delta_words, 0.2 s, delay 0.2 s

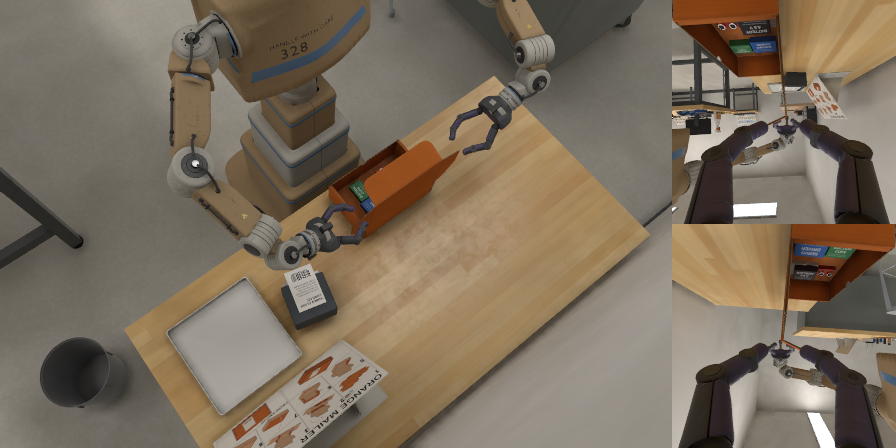R 84 1361 521, 72 42 55, -62 3 79, 35, tips 0 -26 146, 0 26 147. L 358 1361 731, -72 42 -56, 60 -2 -80, 35, tips 0 26 146, 0 -26 147. Base. Camera 1613, 2 94 35, 100 -3 0

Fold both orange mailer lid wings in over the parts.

R right 2 down 1 tipaway 3 tipleft 2 open 1t500500500i500500500 L near 2 tipaway 3 tipleft 2 open 1t500499500i500500500 B500500500
